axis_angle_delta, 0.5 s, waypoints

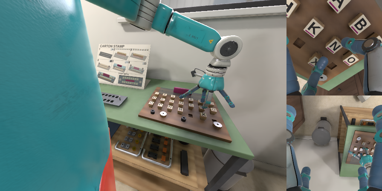R 450 -108 410, -1 0 -100, 0 100 0, 126, tips 0 -73 123, 72 0 123, 0 72 123, -72 0 123. L 519 243 54, 0 0 -100, 79 61 0, 33, tips 0 23 123, 94 0 111, 0 -23 123, -96 0 108. Base. Head 60 30. Camera 122 78 290, 43 75 -50, 87 -50 0

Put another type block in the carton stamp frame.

right position: 0.0 0.0 0.0
left position: 0.0 0.2 -2.1; gripper: 3.3; thumb: 0.0 -0.1 0.0; index: 0.3 0.0 -0.3; middle: 0.0 0.0 0.0; ring: -0.1 0.0 0.0
base: 0.0 0.0 0.0
